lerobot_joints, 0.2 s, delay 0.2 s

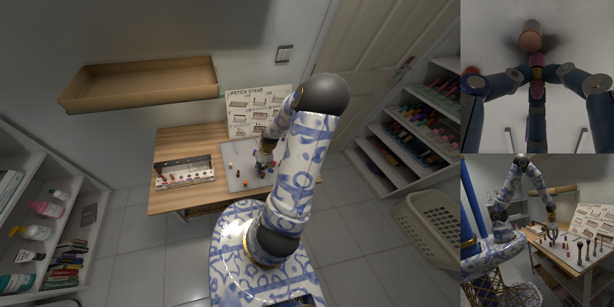R joints 29 30 13 127 -15 24 -64, 406 -110 59, 1 0 -100, 50 86 0, 11, tips 0 -14 146, 12 7 146, -11 6 147. Torso joints 505. Base. Head -11 54. Camera 13 136 771, 58 -12 -80, -20 -98 0
{"j1.pos": 28.7, "j2.pos": 29.6, "j3.pos": 12.5, "j4.pos": 127.1, "j5.pos": -15.3, "j6.pos": 23.9, "j7.pos": -63.7, "grip.pos": 8, "thumb_x.pos": 0.0, "thumb_y.pos": -13.6, "thumb_z.pos": 146.5, "index_x.pos": 12.0, "index_y.pos": 6.9, "index_z.pos": 146.3, "middle_x.pos": -11.0, "middle_y.pos": 6.2, "middle_z.pos": 146.7, "t1.pos": 505.2, "forward.pos": 0.0, "left.pos": 0.0, "turn_left.pos": 0.0, "pan.pos": -11.4, "tilt.pos": 53.5}

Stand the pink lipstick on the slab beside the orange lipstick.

{"j1.pos": 23.8, "j2.pos": 20.2, "j3.pos": 14.3, "j4.pos": 127.2, "j5.pos": -9.3, "j6.pos": 33.2, "j7.pos": -53.1, "grip.pos": 0, "thumb_x.pos": 0.0, "thumb_y.pos": -5.6, "thumb_z.pos": 142.5, "index_x.pos": 3.0, "index_y.pos": 1.9, "index_z.pos": 141.3, "middle_x.pos": -2.1, "middle_y.pos": 1.0, "middle_z.pos": 142.3, "t1.pos": 505.2, "forward.pos": 0.0, "left.pos": 0.1, "turn_left.pos": 0.0, "pan.pos": -11.3, "tilt.pos": 53.5}
